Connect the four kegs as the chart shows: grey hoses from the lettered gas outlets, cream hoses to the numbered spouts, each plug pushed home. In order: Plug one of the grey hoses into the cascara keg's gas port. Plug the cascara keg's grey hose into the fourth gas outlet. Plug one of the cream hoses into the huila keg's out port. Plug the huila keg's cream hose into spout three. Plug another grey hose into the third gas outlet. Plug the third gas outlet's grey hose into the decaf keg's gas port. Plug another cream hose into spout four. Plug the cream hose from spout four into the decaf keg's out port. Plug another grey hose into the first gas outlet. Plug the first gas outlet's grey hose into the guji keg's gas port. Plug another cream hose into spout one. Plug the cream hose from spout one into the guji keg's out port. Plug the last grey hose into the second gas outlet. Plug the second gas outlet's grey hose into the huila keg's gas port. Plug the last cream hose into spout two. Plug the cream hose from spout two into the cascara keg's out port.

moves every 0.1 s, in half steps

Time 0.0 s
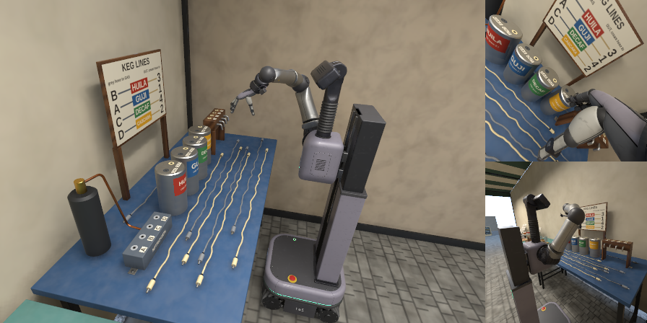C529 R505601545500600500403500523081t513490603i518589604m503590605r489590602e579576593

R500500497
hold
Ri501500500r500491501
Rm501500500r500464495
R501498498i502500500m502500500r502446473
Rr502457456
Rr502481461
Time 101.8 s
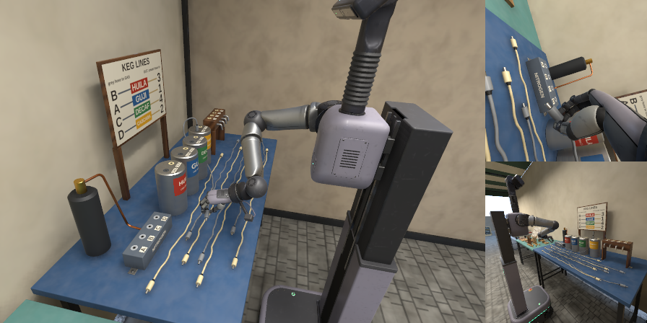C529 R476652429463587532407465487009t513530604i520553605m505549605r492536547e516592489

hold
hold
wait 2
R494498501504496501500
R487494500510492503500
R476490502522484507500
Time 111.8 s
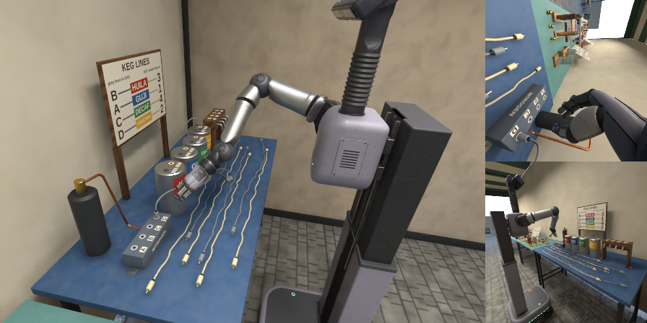C529 R454636430439579509467486407018t512524604i520555606m505555605r492534555e520558497

R520450500455528447500
R521456499462550458500
R520460497468566466500e511454489
R521462496475576471500e507454480
R521464499479582471500e505456474
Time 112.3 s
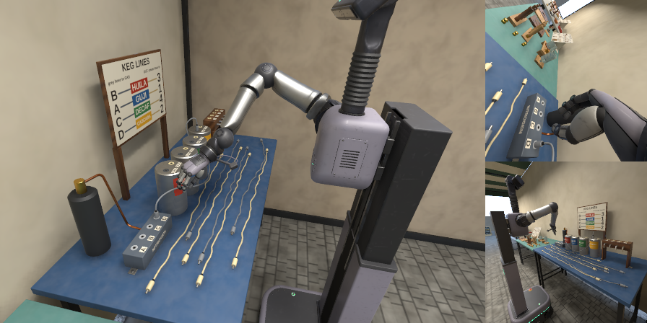C529 R459628430465594499436475428019t513524604i520555606m505555605r492534555e523549497

R521464499479584471500
R523464500479584471500
R522466501479584471500
R521464499481582473500
R520466500479580474500e502472468
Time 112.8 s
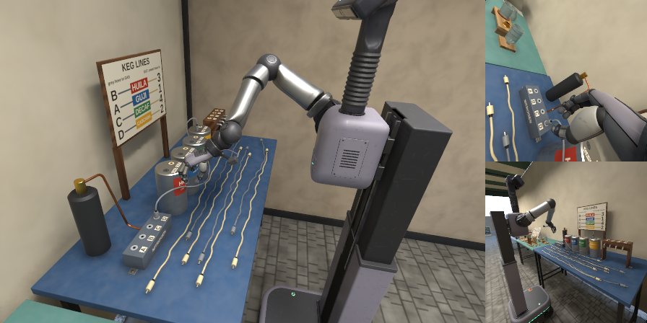C529 R463622430483599499404483477019t513524604i520555606m505555605r492534555e524541491

R520468500481576475500e501478473
R517474501484564478500e500486480
R513480500489548484500
R508486499495530491500
hold
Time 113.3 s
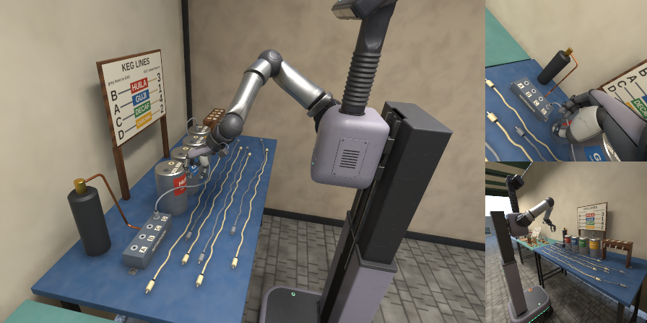C529 R466617430494600493402496518019t513524604i520555606m505555605r492534555e524538487

hold
hold
hold
B500501500
B498507500
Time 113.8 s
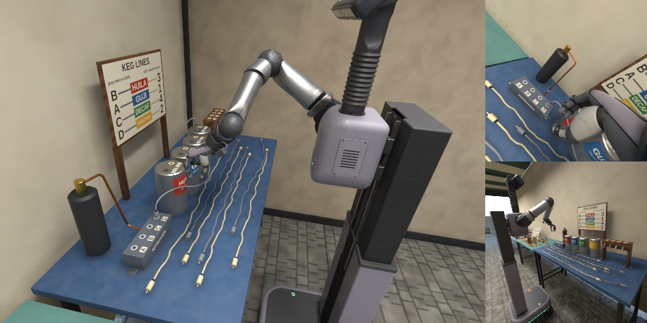C529 R467617430495600493402496521019t513524604i520555606m505555605r492534555e524538487

B495518500
B491532500
R501498488500500500500 B488544500
B485554500
B483559500
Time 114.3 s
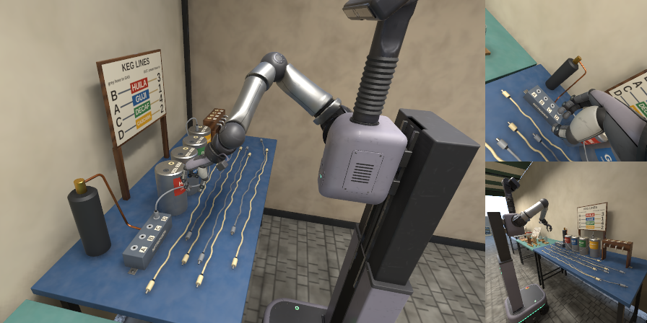C529 R468617408495600492402496521019t513524604i520555606m505555605r492534555e525538468

B482562500
B483561500
B485557500
B486549500
R500500503 B489540500
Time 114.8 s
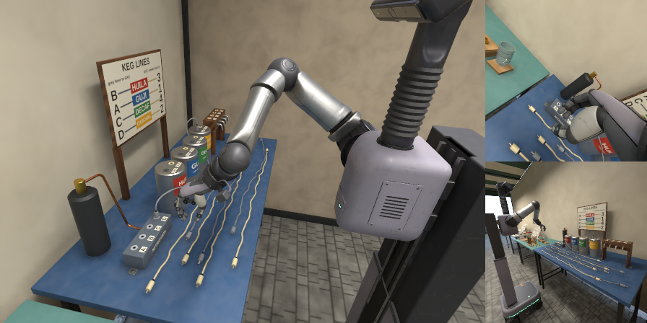C529 R470617378495600493402496521019t513524604i520555606m505555605r492534555e528538438

B492528500
B496514500
hold
hold
hold
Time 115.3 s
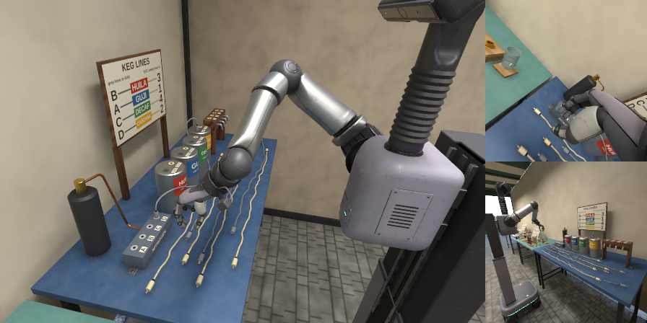C529 R471617374495600492402496521019t513524604i520555606m505555605r492534555e528538430

hold
hold
hold
hold
R490514503
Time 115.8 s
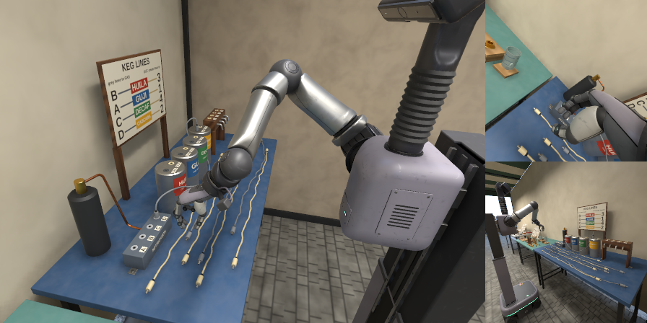C529 R471617373495600492402496521019t513524604i520555606m505555605r492534555e528538430

R476534505
R453566509
R432596516500498500500
R414620520
R407634522
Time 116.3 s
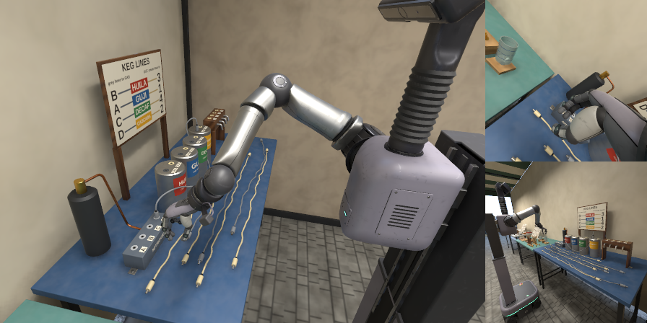C529 R460632376495600492402497520019t513524604i520555606m505555605r492534555e522546428

R405642522
R406642521502498501500
R413640519e468630460
R422630516e476626456
R440606512
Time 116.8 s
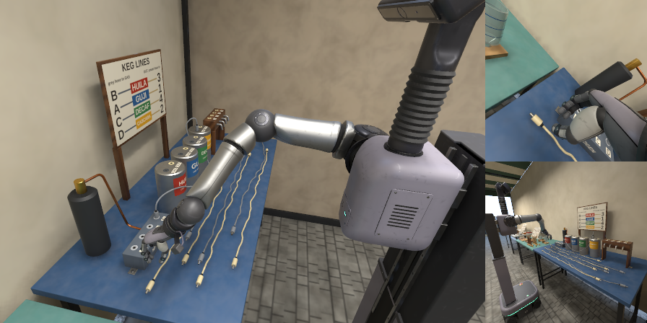C529 R443658380496600493402498519019t513524604i520555606m505555605r492534555e514569420

R455580509
R474546505
hold
R496508499
hold
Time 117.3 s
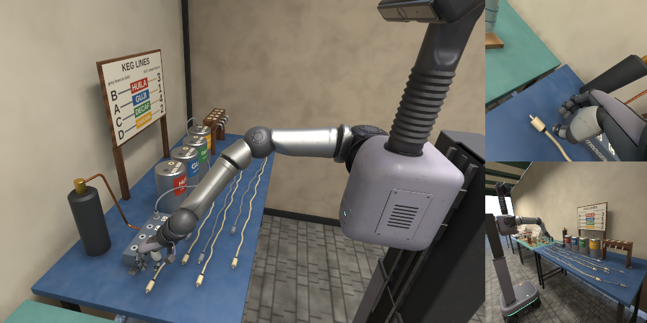C529 R438667381495600493402497519019t513524604i520555606m505555605r492534555e513580416

R501500498499500502500
hold
hold
hold
R501510498
R501524498
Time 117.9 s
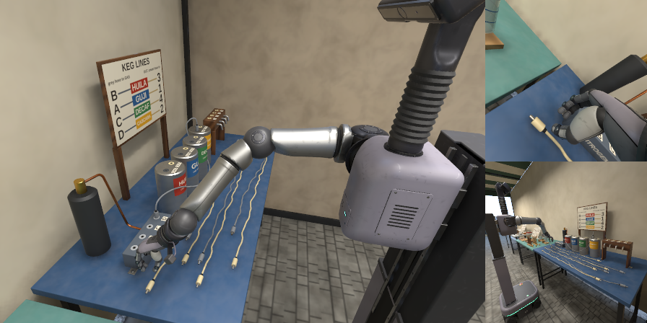C529 R438667381495600492402496519019t513524604i520555606m505555605r492534555e513580416

R502546497
R502562497
R502564497
R501558498
R503544500
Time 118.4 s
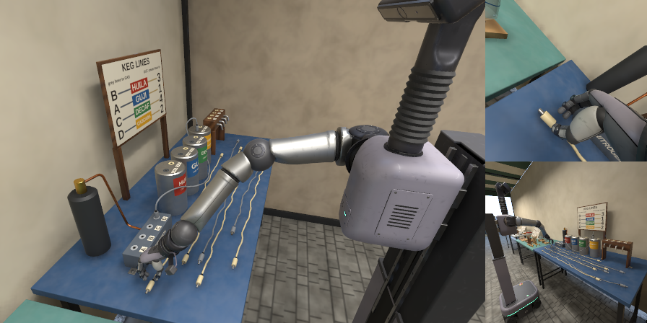C529 R438677381495600492402497519019t513524604i520555606m505555605r492534555e514589412

R503534500
R501524498
R501518498
hold
hold
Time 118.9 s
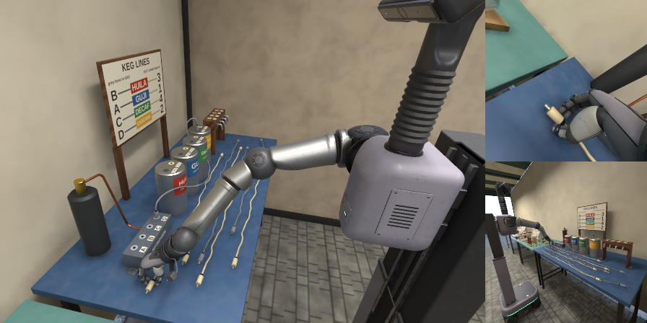C529 R438682381495600492402496519019t513524604i520555606m505555605r492534555e515593410

hold
hold
R503500500t500499501
R503496500t500503501i500495500m500496500
Rt500504500i500494499m500495500
R501496498t500505500i500493500m500495500
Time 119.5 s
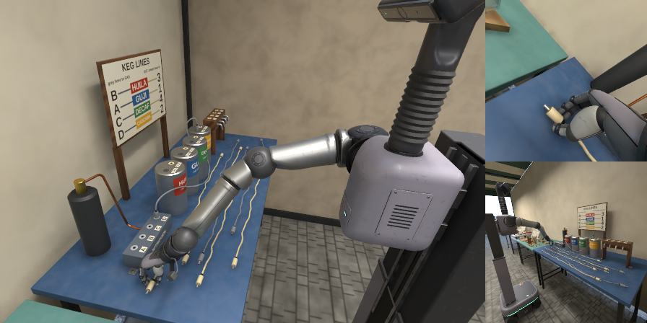C529 R438682381495600492402497519014t513525605i520551606m505551605r492534555e515593410

Rt500501500i500499500m500495500
Rm500495500
Rm500495500
Rt500504499i499497499m500499499
Rt501510497i499494498m500498498r500500499
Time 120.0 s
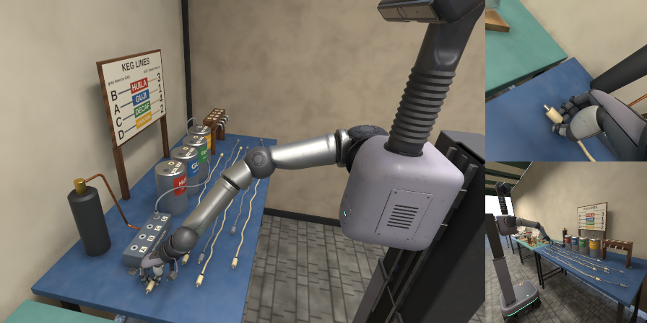C529 R438682381495600492402496519012t512525605i520551606m505547605r492534555e515593410

Rt501516495i499491497m499495497r500500497
Rt502519494i498490497m499492497
hold
Rr500500498
Rr500500498
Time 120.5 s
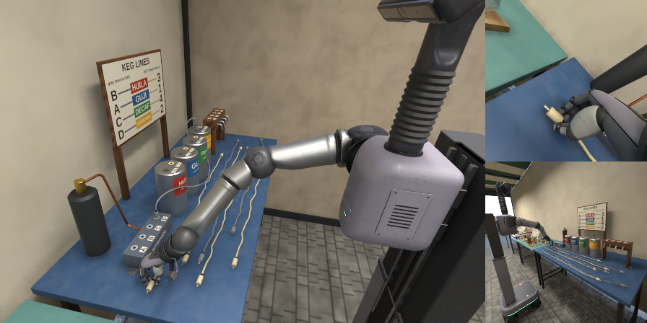C529 R438682381495600492402496519009t512527605i520550606m505547606r492534552e515593410

Ri499490496r500500498
hold
Rm500492496r500500498
hold
hold
Rr500501498
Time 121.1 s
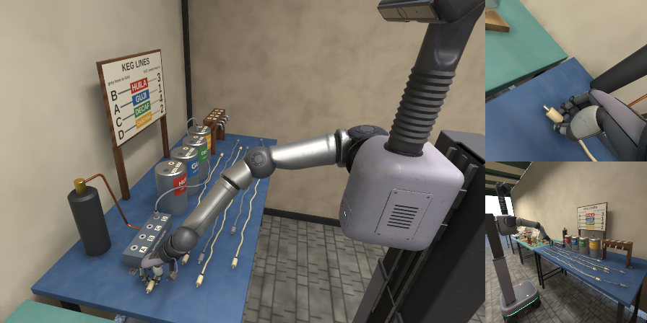C529 R438682381495600492402496519009t512527605i521550606m505547606r492534549e515593410

R503496500
R503490500
R504478501502500501500
R509464505505498504500r500501499
R522448514512492507500
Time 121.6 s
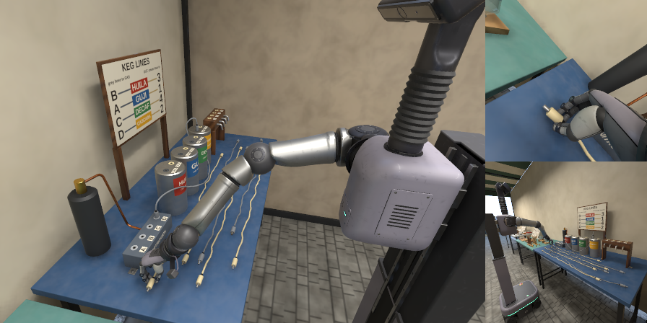C529 R439679381494600493402495519009t512527605i521550606m505547606r492536547e514590411

R539432528523484513500
R557418541532476517500e499404567
R571408552540470523500
R582402558545466527500
R586400561546464528500
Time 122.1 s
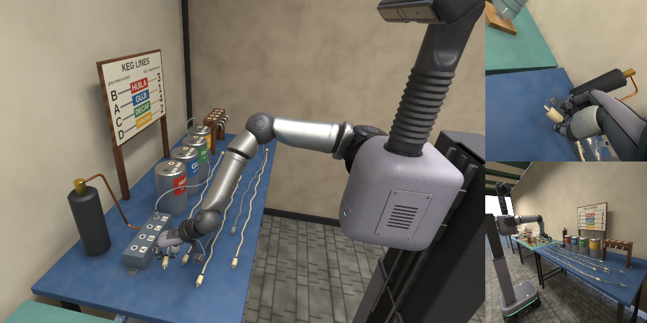C529 R450663391481597515402480499009t512527605i521549605m505547606r492536547e515572423

R588400563549462528500
R588402563549462528500
R587402564549464528500e540408546
R584404567549464528500e546414545
R572408573549466525500
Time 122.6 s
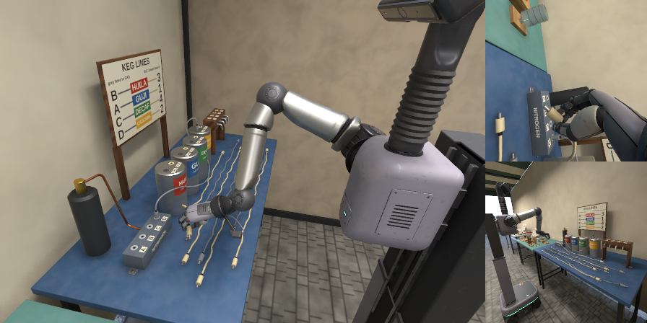C529 R466643403457583536411469467009t512527605i521549605m505547606r492536547e522553433

R552416583546468523500
R527424596542474517500
R502432610539478515500
R484436619536480512500
R476440623535480510500e566458548
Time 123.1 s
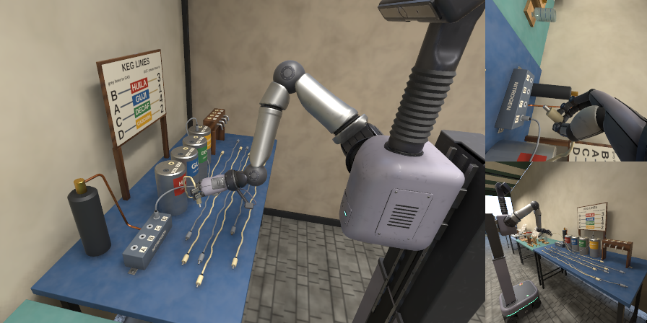C529 R469629423442566548422472444009t512527605i521549605m505547606r492536547e533540441

R474440626534482508500
R473442628534482508500
R470442628534484508500
R470442628534484508500
R471442626534482508500
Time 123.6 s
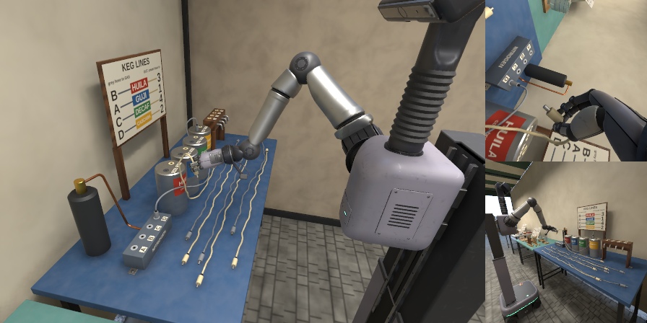C529 R463618448433551553431482430009t512527605i521549605m505547606r492536547e545534449

R471440626534482508500e556506548
R466444623533482510500e551516549
R458446617531480509500e536528545
R443454600528478509500
R425460578524474508500
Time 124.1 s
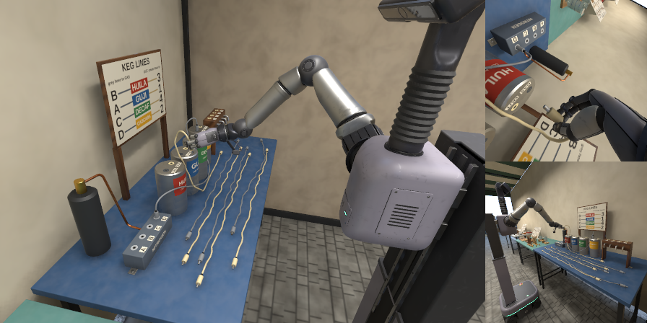C529 R455607471423536552442493419009t512527605i521549605m505547606r492536547e554537457

R408468558520472507500
R399472543517472508500
R405478528512474507500
R422484516509478505500
R447488507506484505500
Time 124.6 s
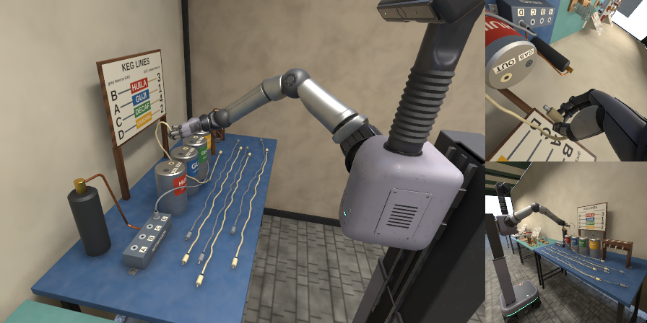C529 R437602479413529541457500410009t512527605i521549605m505547606r492536547e542547455

hold
hold
hold
hold
hold
R502524497501500508500
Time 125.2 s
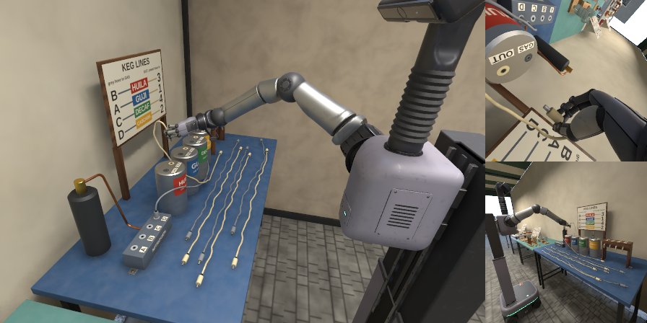C529 R435602479412527539460500408009t512527605i521549605m505547606r492536547e539550454

R505550494501500518500
R508582493500500530500
R509598495501500538500
R511600496501502541500
R511590496502502537500
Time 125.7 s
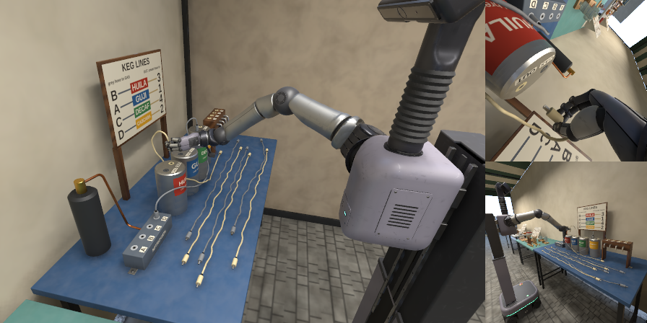C529 R435615478408511539461493408009t512527605i521549605m505547606r492536547e537564458

R510566497501502526500
R507544498
R505526496
R502518497500500503500
R502512497
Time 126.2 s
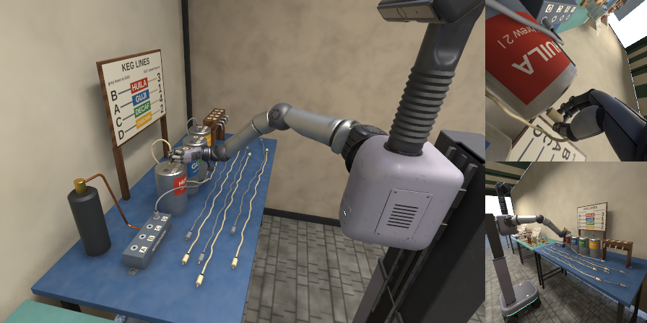C529 R436625478408500540461489409009t512527605i521549605m505547606r492536547e535575457

R501512498
R502510497
R502510497
hold
hold
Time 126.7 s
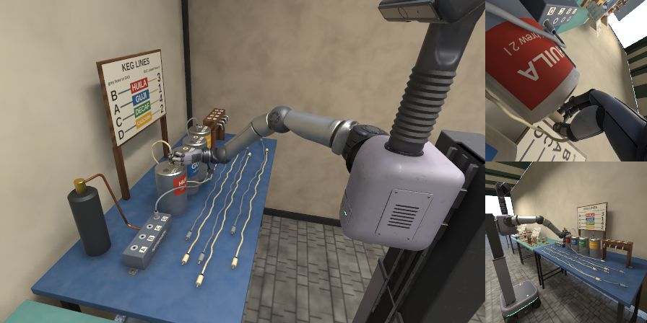C529 R437626478408500540461489409009t511527605i521549605m505547606r492536547e535577457

hold
hold
R500514503497500500500t503519494i498490497
R501524506494500501500t503520493m499491495
R502532507492500501500i497489496
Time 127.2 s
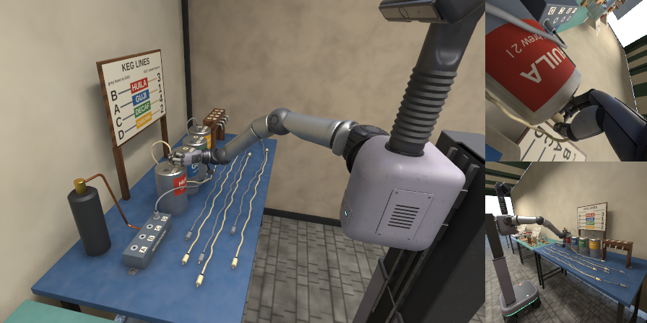C529 R436627478408499539461487409009t510528604i521550606m505548606r492536547e534579456

R502534507492500501500t504520493m499490495
R504534505
R502534504496500499500
R502534504
R501534506
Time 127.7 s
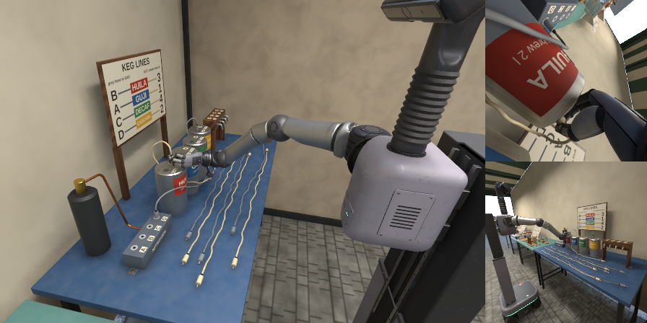C529 R437630479408498539462483409009t508529604i519550606m504549606r492536547e534584455

R502532507
hold
R504524508499502494500
hold
hold
R501510498503500492500
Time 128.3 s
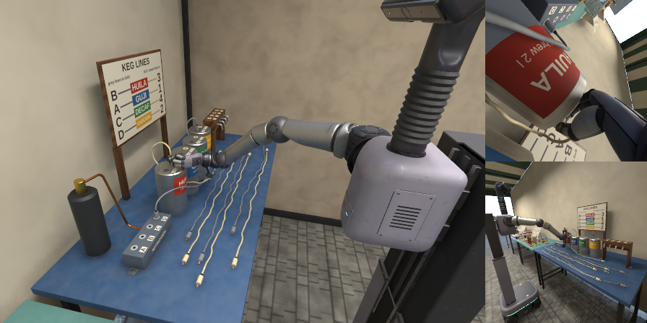C529 R436630479408498539462482409009t508530604i519551606m504550607r492536547e533585455

R502498491507500490500
R502492491510500490500
R500488493510500493500
Rt505512496i499492497m501493496r500499502
Rt504501499i500500499m501502498r500499504
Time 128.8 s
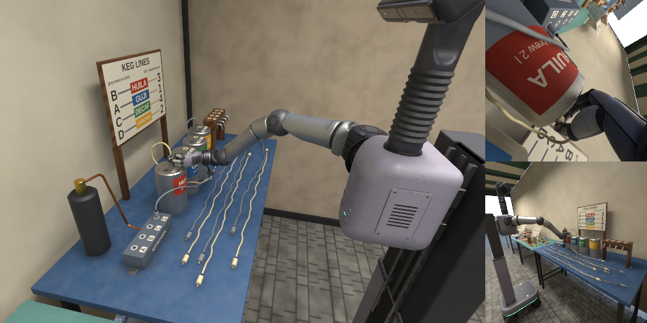C529 R436629478408500540461489409009t510528604i520551606m505549606r492536548e534579456

Rt503494500i500506499m501508499r500497506
Rt502493500i500507500m500509500r500498506
R502496497t501493500i500507500r500500505
Rt500496500i500503500r500500503
Rt500499500
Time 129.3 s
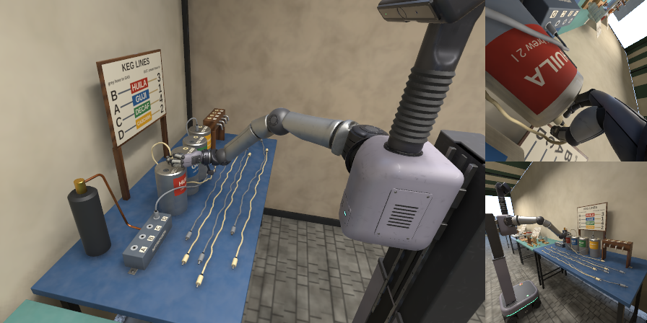C529 R436628478408500539461489409026t512520604i520558605m505558605r492533555e534578456

R504498498
R512498494t500501500
R523496490e521482519
R539488482
R554474479
R568452471500500500500
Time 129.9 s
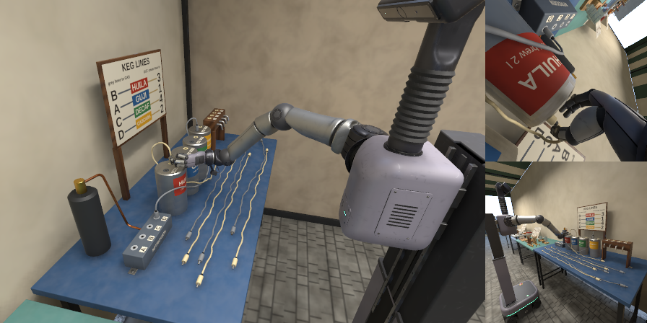C529 R441627476408500540461489409025t512521604i520558605m505558605r492533555e538574460

R574436469
R570432468
R558440474
R537458481
hold
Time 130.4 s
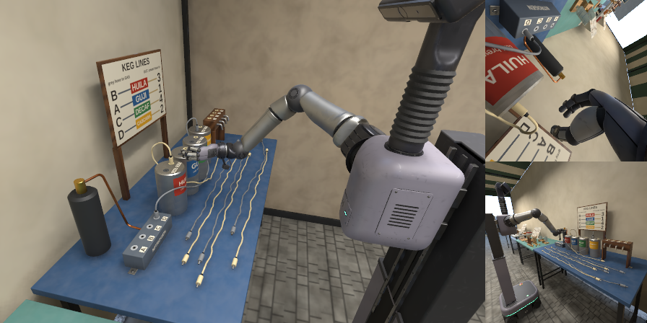C529 R453616471408500540460489409025t512521604i520558605m505558605r492533555e550560466

hold
R502496497
hold
hold
R505498494492504497500t500503500i500497500m500497500
R509498489482510494500t500505499i500498500m500497499
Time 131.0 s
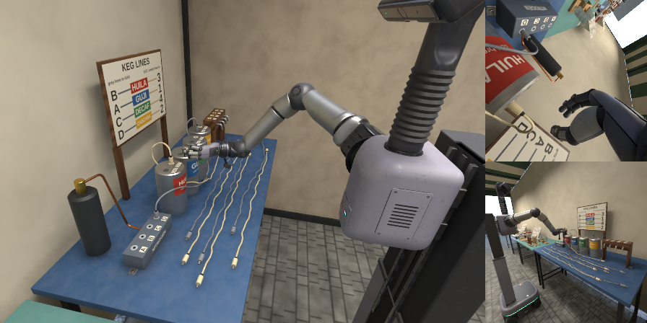C529 R454615470408501540460489409024t513522604i520558605m505558606r492533555e552559467

R515496481464518488500t500502500i500498500m500498500
R519494475449526484500t501505499i500498499m500497499
R523492467436530478500t500498500i500500501m500501500
R525494464427534477500t500505499i500497500m500497499r500501499
R526494462424536474500t500498501i500500501m500501501r500501500
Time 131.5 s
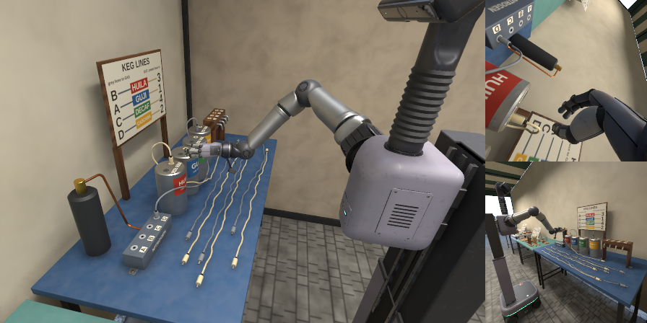C529 R457615467417524550444466424017t513525604i520555606m505555605r492534555e557557468

R528494464421538475500
R527494465421538475500i500501500r500500501
R528494466421538475500
R527494468422538473500e521474499
R527496468422538473500e518474496
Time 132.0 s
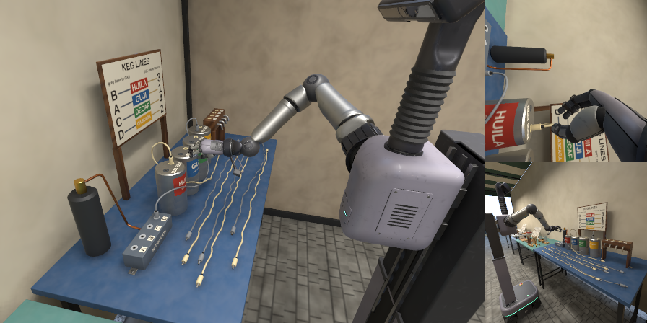C529 R463616460436562545423446466019t513524605i520555606m505555606r492534556e562552469

R526496469421538475500e515472494
R526496469421538475500
R526496472421538475500
R526498472422538473500
R526498472424536474500
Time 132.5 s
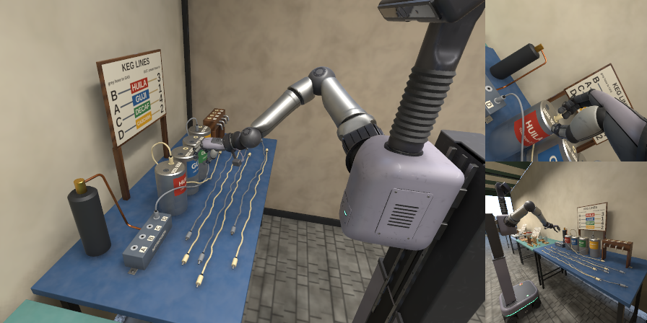C529 R468616454457588518412454514019t513524605i520555606m505555606r492534556e565546467

R525498474428534475500
R521498479439528481500
R517498485455522486500
R510500490472514491500
hold
